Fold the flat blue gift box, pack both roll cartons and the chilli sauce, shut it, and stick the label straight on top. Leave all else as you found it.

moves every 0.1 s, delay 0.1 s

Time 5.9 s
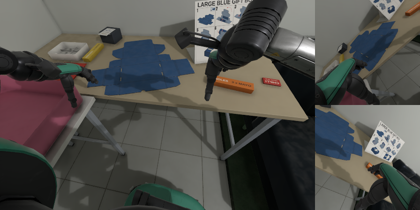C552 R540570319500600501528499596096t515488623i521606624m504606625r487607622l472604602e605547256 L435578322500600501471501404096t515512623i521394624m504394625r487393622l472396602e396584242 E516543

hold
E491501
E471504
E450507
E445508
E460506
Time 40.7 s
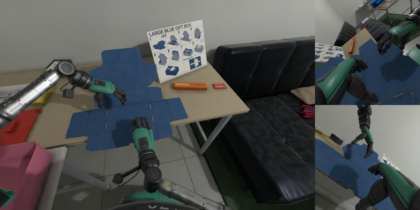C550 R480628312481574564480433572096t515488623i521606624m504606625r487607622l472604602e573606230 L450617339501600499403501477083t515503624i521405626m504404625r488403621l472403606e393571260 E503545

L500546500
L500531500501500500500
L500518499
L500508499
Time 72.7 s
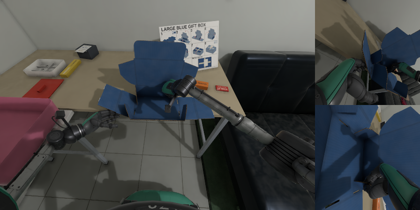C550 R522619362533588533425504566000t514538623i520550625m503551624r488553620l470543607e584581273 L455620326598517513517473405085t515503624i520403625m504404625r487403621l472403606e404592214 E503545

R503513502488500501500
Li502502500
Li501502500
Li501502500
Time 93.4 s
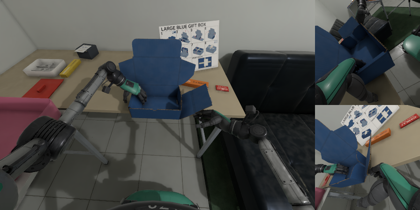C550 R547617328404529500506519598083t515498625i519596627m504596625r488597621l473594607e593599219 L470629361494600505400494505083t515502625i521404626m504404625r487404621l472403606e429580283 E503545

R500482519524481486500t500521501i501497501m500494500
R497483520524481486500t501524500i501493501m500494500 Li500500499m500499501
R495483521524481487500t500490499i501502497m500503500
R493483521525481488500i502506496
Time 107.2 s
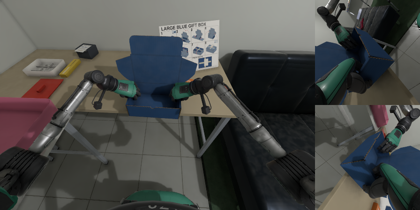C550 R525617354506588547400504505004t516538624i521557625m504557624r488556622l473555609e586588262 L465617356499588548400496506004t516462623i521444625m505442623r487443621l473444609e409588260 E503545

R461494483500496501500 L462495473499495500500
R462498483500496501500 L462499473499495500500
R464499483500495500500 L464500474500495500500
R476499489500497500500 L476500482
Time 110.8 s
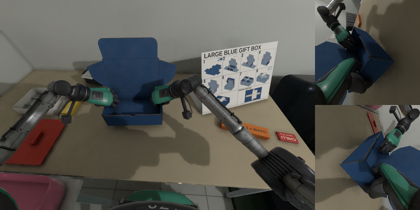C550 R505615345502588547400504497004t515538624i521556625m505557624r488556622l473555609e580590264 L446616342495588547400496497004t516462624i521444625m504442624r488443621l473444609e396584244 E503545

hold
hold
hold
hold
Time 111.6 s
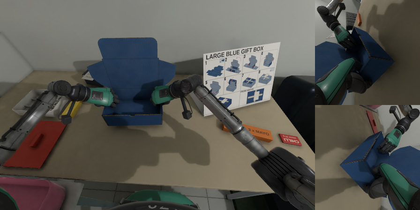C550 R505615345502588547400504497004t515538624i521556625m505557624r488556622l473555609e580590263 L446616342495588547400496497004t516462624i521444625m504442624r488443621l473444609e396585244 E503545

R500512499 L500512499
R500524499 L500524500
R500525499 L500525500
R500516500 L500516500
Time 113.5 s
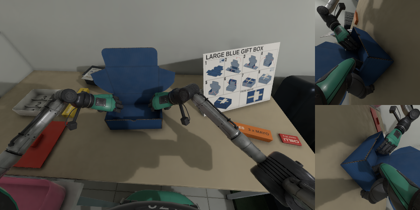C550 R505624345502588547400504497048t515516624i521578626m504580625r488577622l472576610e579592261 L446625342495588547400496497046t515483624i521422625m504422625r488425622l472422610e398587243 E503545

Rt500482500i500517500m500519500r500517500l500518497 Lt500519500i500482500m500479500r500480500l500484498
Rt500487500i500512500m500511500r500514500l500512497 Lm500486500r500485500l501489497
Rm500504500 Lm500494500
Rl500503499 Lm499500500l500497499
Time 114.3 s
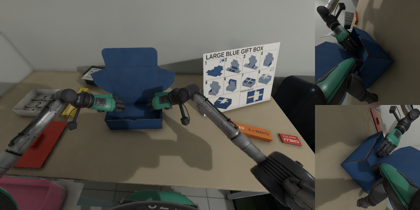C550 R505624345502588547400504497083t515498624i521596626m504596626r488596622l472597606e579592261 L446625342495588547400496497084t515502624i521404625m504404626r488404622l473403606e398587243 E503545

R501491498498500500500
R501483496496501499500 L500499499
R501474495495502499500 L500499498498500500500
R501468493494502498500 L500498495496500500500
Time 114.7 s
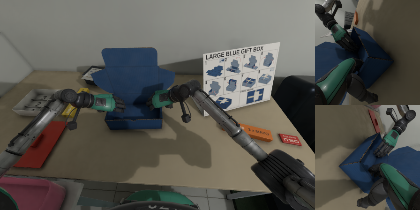C550 R506618343503590543400504498083t515498624i521596626m504596626r488596622l472597606e580590263 L446625341495589546400496497084t515502624i521404625m504404626r488404622l473403606e398587243 E503545

R502466493493502498500 L500497493495500501500
R507468494492506500500 L501497491494500501500
R517471497492511504500 L501497490493500501500
R527477501492515507500 L501498490492500501500
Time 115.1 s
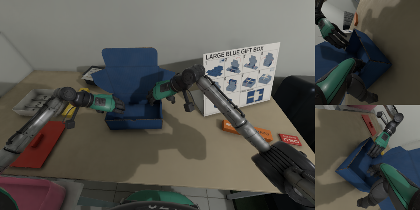C550 R509605340505594533400504506083t515498624i521596626m504596626r488596622l472597606e581587266 L446624338494592539400495497084t515502624i521404625m504404626r488404622l473403606e397585243 E503545

R533484503492518510500 L502499490491500501500
R536489505492520511500 L502500491489500501500
R536490505492521511500 L502501492488500501500
R536489505492521511500 L502502493488499501500
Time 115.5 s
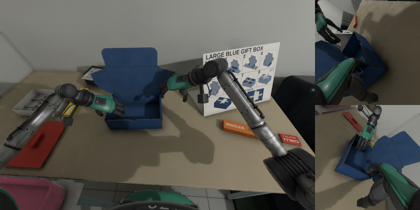C550 R523599342498598522406491533083t515498624i521596626m504596626r488596622l472597606e588588261 L446624334493597525400493498084t515502624i521404625m504404626r488404622l473403606e397584247 E503545

R536490505492521511500 L502504493489499500500
R535490508492521511500 L503504492489499500500
R531490511492520511500e504503493 L503503493489499501500
R522492520493519510500 L502505494490499501500
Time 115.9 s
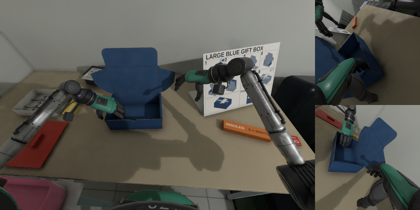C550 R537595345486598513422481560083t515498624i521596626m504596626r488596622l472597606e592589256 L447626330492599509400492498084t515502624i521404625m504404626r488404622l473403606e399584251 E503545

R508496533494517508500 L501507497494500501500
R493498539495515507500 L500509499497500500500
R481499534496511505500 L500509500
R472499521498507503500 L500509499
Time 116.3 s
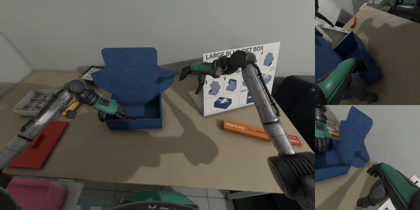C550 R536593358477597508439480577083t515498624i521596626m504596626r488596622l472597606e585587264 L448629329491600503400491498083t515502624i521404625m504404625r488404622l473403606e400585252 E503545

R466499507 L499509499
R471500499 L499510499
R484500498 L499510499
Lm499500501
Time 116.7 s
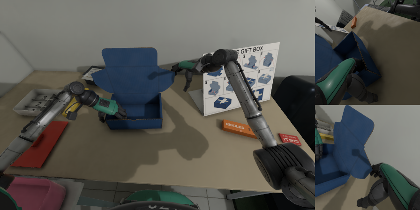C550 R525593360477597508442479578083t515498624i521596626m504596626r488596622l472597606e580587267 L448630330494600504400494498083t515502624i521404625m504404625r488404622l473403606e400585252 E503545

hold
Lm499499501
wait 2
R499501502
R499501503 Li501499501
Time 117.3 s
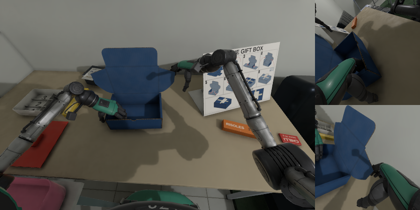C550 R525593360477597509441479578083t515498624i521596626m504596626r488596622l472597606e580587267 L448630329494600504400494498083t515502624i521405625m504405625r488404622l473403606e400585252 E503545

Lm499498502
hold
hold
R504501485500499501500
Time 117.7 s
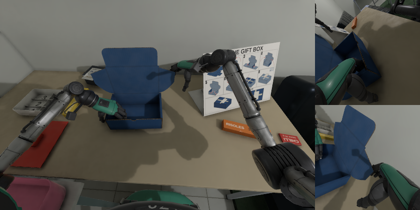C550 R525593360477597509441479578083t515498624i521596626m504596626r488596622l472597606e580587267 L448630329494600504400495498083t515502624i521405626m504404625r488404622l473403606e400585252 E503545

R507503469501497502500 Li501498499
R503506461503492504500 Li501498499
R495508463505487506500
R482508471507483507500
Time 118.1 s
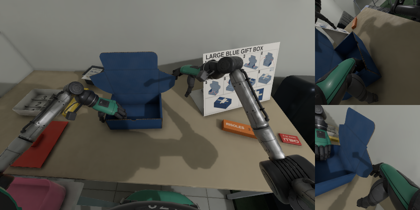C550 R526595348472596510437474573083t515498624i521596626m504596626r488596622l472597606e585593256 L448630329494600504400494498083t515502624i521404625m504405625r488404622l473403606e400585252 E503545

R470507481507481508500 Li500501500
R462504495506482508500i502501499 Lm499496501
R462502506505484508500 Li499501500
R472500509503489506500
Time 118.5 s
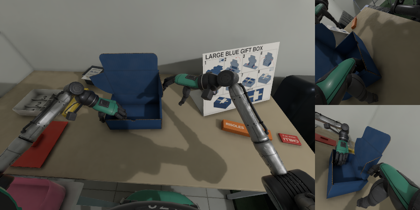C550 R514597342460591511425460553082t515498624i520593626m504596626r488596622l472597606e581595256 L448630329494600504400494498083t515502624i522403625m504405625r488404622l473403606e400585252 E503545

R485501506i501503500 Lm499496502
R495501503i500500501m500503500 Lm499495502
R498501502500499500500 Li499502500
R499500502m500504499
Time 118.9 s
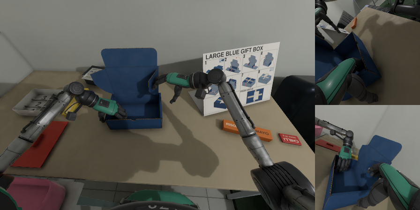C550 R508597343455589510423456547082t515498624i521597625m504594626r488596622l472597606e578595258 L448630329494600504400494498083t515502624i521403625m504405625r488404622l473403606e400585252 E503545

hold
R501500499500501499500m501504499 L499506500i500501501m499494502
R512498486500502495500m501504500 L497488500502500503500
R521497471501502490500e521503479 L496467501505500501500i501500500
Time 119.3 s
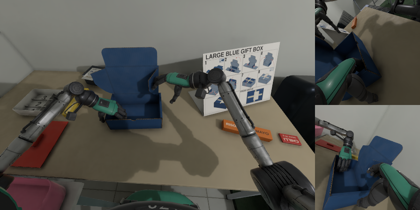C550 R509597342456589510423457547083t515498624i521596626m504596625r488596622l472597606e581595256 L448629329494600504400494498083t515502624i520405626m504404626r488404622l473403606e399585251 E503545

R519496460503497486500e523500479 L496450503507500500500m500500499
R509497458505489483500m500499500 L495446502507499499500m501504498
R494502476505481481500m500498500 L487450504506494497500i500499500
R483506499504475480500 L476458507504488494500
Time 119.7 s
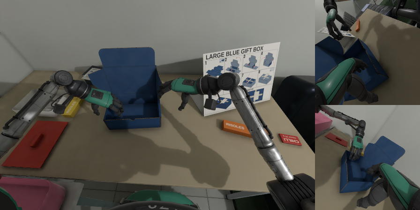C550 R515596327474596513412471538084t515498624i521595626m504598625r488596622l472597606e588594252 L445610330495599514400495496084t515502624i521405625m503403625r488404622l473403606e394580251 E503545

R476510512503473480500 L464472511500480491500
R476515513502474481500 L454484513497474489500e492498483
R482530508500481485500 L450490512496471489500e495501482
R489546504497490489500 L451490511496471489500
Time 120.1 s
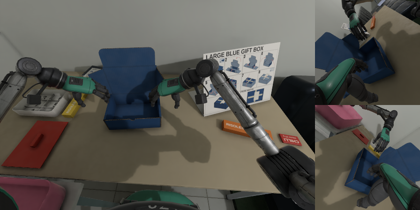C550 R507601331497599512400497502083t515498624i521595626m504597625r488596622l472597606e580586268 L431599334504599513406508466084t515502624i521404625m504404625r488404622l473403606e391578244 E503545

R494557502495497492500 L453490514496471489500
R495556502494499494500 L458491521496471489500
R497544501496500497500 L475494537495474489500
R498530500 L495497549495478490500
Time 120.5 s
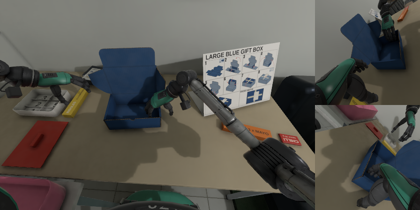C550 R505624332508600504400508497083t515498624i521595626m504596625r488596622l472597606e574588269 L413595342515598511430519431084t515502624i521404625m504404625r488404622l473403606e390578245 E503545

R500519500500501500500 L519499541496485493500
R501513500 L534499522498492496500
R502512499i499501499 L532500498
Ri499501499 L520502481501501499500
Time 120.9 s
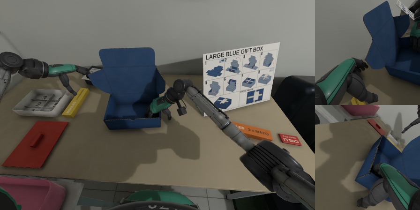C550 R504629333506600504400506497083t515498624i522595626m505596625r488596622l472597606e573589268 L420594355523597509446521419084t515502624i521404625m504404625r488404622l473403606e394579252 E503545

Ri499501499m499500501 L509505468504506498500
L507508462506512496500
Ri499502500 L516509466507517493500
L528508477507519492500
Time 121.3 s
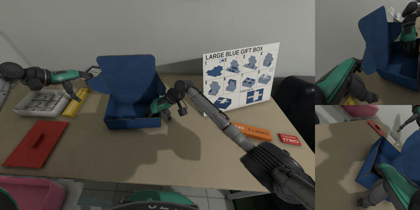C550 R504629333505600504400505497082t515498624i522594625m504595624r488596622l472597606e574589268 L426596342528595513438528426084t515502624i519404625m504404625r488404622l473403606e394584239 E503545

Ri498503500 L538506493507520492500
Ri498504500 L540503506506518492500
Rm499502502 L530501511504513494500i503498499
L517501509502507497500
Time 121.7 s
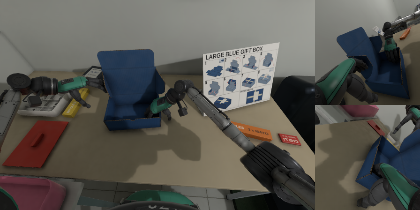C550 R504629333505600504400505497082t515498624i520595625m503595625r488596622l472597606e573589268 L440598339542590513426542447082t515502624i521405626m503405625r488404622l473403606e399588244 E503545

hold
L502500502i499500500
R502511499499500495500i501501500
Ri501499500m500503502 Lm501498501
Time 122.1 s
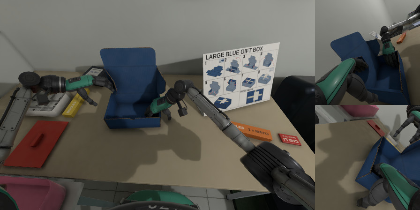C550 R504629333505600505400505497083t515498624i520598625m504594625r488596622l472597606e574589268 L443598340543589513425544450083t515502624i521404625m504405625r488404622l473403606e400588245 E503545

Ri501498500m500504502
Ri501497500 Lm501497500e490491499
Le479481497
Rm500505502 Le474474497
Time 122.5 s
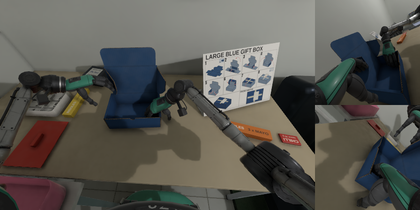C550 R504629333505600505400505497083t515498624i521597625m504594625r488596622l472597606e573589268 L443598341543589513425544450083t515502624i521404625m504405626r488404622l473403606e396585244 E503545

Le475473498
Ri501498501m500506502 L501500502e478472499
L501501502500501499500e481473501
Le488481501
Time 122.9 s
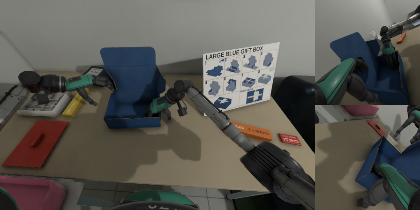C550 R504629333505600505400505497083t515498624i521597625m504595625r488596622l472597606e573589268 L443598341543589513425543450083t515502624i521404625m504404625r488404622l473403606e387573244 E503545

Rm500506502 L500501501500500500500
hold
Rm499507502
Ri500497500 Lm499499500
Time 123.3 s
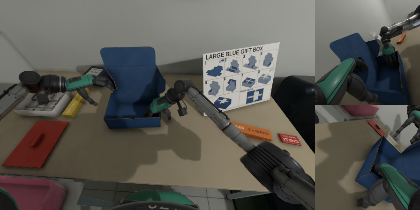C550 R504629333505600505400505497083t515498624i521596626m504595625r488596622l472597606e573589268 L443598340544589513425544450083t515502624i521404625m505404625r488404622l473403606e386571244 E503545

R502508499t500502500m499503502r500499500l500498501 L498500500t500497500i500504500m499501500r500502500l500499500
R503487500501500498500t500503500i500499500m500500501r500498500 L487499490499498504500t500494500i500507500m500505500r500504500l500503502
R503461501503500500500t500509501i500497501m500497500 L475497477499495508500m500505500r500504500l500506503
R503438502506501503500t500515501i499494501m501493499 L476496463501497512500t500495500m500505500r500504500l500504502e484479459
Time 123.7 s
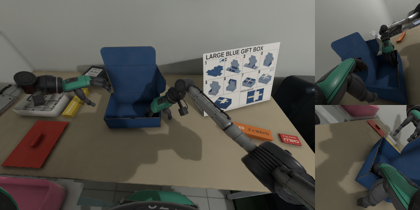C550 R504622332505600507400505497079t515501625i521594626m504595626r488595622l472595607e575588267 L437597335538591514425540447074t515498624i521410625m504408625r488407622l473405607e382566236 E503545

R506434500506502504500t500499500i500500499m500501499 L484496457503499514500i500502500m500501500r500504500l500504501e494493456
R523454497504512504500t500494499i500502499m500501500 L486500473501489510500t500491501i500505501m500502500
R543476494501524503500 L483503499498476505500t500499500i500500501m500502500
R557496492499532503500 L481506516497468501500t500501500i500499500
